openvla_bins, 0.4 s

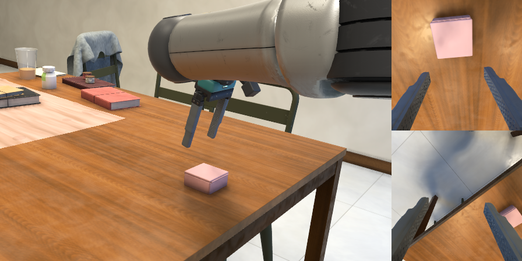R 277 -77 729, -7 95 30, -99 -3 -14, 80. L 10 13 890, -26 86 44, -61 20 -76, 78. Camera 390, 7 -95 -30

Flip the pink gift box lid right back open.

161 111 142 128 128 128 255 119 157 144 129 128 127 245
